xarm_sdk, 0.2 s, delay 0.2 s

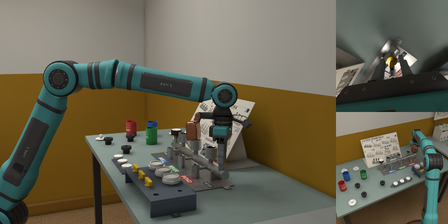R 832 -262 89, -1 0 -100, -55 -83 0, 37. Camera 380 -1315 439, 24 96 -16, 97 -24 0
arm.set_servo_cartesian([832.1, -261.8, 89.0, 179.9, 0.4, -33.5])
arm.set_gripper_position(283)

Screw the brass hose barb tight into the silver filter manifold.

arm.set_servo_cartesian([831.5, -261.3, 88.6, 180.0, -0.1, -33.5])
arm.set_gripper_position(145)
